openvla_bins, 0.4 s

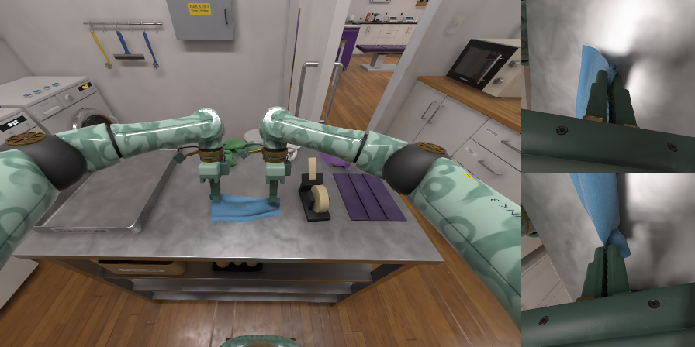R 37 71 521, 0 91 42, 1 -42 91, 3. L -135 70 532, 0 92 40, -1 -40 92, 4. Base. Head 0 45. Camera 477, 0 -71 -71

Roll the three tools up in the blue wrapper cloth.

128 124 126 114 128 128 1 128 126 125 115 128 128 7 128 128 128 128 128
